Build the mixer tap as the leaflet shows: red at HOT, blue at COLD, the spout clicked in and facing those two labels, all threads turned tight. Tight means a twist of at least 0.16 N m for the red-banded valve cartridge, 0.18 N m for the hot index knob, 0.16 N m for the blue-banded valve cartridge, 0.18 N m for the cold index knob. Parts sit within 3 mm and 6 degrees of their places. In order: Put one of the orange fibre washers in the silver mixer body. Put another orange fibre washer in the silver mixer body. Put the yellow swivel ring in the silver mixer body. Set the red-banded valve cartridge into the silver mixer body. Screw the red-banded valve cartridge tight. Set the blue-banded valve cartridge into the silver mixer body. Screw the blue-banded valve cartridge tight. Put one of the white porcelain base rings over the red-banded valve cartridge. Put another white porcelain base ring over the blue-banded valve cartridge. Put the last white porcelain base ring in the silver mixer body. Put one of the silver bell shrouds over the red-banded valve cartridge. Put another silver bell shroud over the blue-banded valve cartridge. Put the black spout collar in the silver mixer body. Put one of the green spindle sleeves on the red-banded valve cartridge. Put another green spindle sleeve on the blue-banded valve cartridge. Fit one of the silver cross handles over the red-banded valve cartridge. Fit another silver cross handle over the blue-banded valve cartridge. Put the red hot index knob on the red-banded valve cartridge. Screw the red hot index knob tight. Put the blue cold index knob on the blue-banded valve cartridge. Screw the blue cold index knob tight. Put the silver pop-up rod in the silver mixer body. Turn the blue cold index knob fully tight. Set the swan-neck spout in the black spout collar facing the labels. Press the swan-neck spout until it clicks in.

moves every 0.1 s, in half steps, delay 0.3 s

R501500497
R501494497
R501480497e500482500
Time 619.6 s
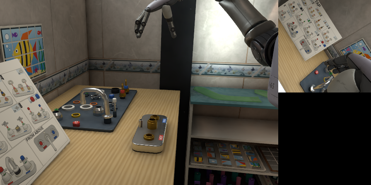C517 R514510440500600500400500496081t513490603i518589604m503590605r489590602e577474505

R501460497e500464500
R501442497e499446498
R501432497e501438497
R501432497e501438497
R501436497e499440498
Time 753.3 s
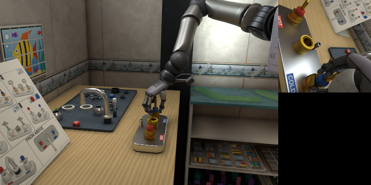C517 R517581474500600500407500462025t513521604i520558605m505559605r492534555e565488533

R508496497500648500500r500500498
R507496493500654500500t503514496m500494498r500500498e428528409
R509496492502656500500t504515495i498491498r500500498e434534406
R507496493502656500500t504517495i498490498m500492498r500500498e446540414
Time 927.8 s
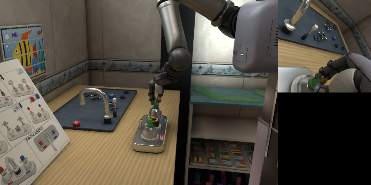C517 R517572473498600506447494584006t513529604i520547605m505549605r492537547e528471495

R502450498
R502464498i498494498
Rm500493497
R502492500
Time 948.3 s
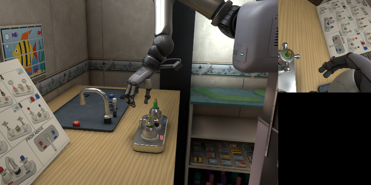C517 R501565454500600499414500449038t513514604i520564606m505564605r491534555e531469517

R442500630500518500500
R442500630500518500500
R442502630502518500500e528498542
R442506628502516502500e522502533
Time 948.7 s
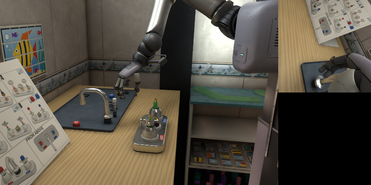C517 R492565475500600500410500457038t513514604i520564606m505564605r491534555e538468531

R442512628500516502500e513508524
R442520628500516502500e503514516
R442528626500518500500e494522513
R449542613502518500500
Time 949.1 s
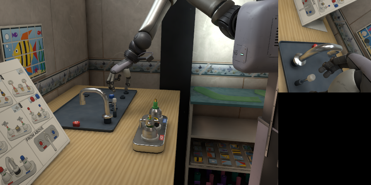C517 R482566495500600500406500466038t513514604i520564606m505564605r491534555e542468538

R460554593502516500500
R473562564502512500500
R484558537
R493546518
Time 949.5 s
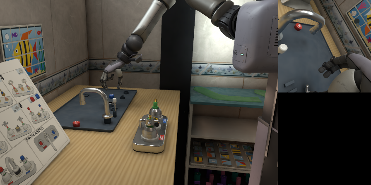C517 R473571515500600499403500475038t513514604i520564606m505564605r491534555e542471540

R499526504500502502500
hold
hold
hold
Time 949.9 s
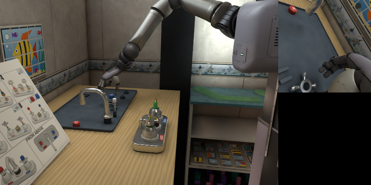C517 R470580522501600500402501478038t513514604i520564606m505564605r491534555e540479543

hold
hold
hold
R502498498
R501498496
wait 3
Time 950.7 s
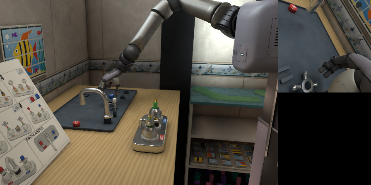C517 R470581522500600500402500479038t513514604i520564606m505564605r491534555e540481545

hold
R502516500
R502532500
R502542500
R502540498
